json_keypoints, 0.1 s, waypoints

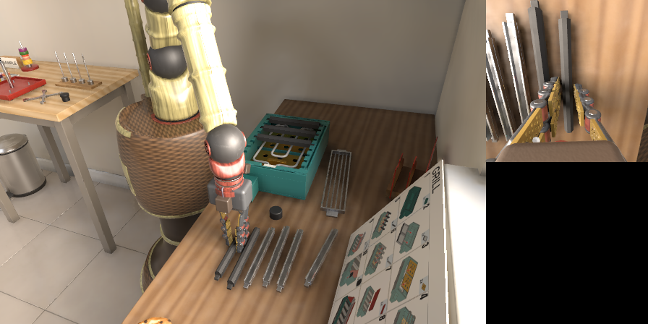R 38 -552 805, 0 0 -100, -73 68 0, 21. Base. Camera -136 -1169 1458, 27 79 -55, 93 -36 -6
{"arm": {"points": [37.9, -551.5, 924.5, 52.8, -565.9, 804.5, 22.6, -537.5, 804.5]}, "base": [0.0, 0.0, 0.000]}

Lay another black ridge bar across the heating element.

{"arm": {"points": [37.0, -552.4, 923.9, 48.0, -561.5, 803.9, 27.1, -542.2, 803.9]}, "base": [0.3, 0.1, 0.000]}
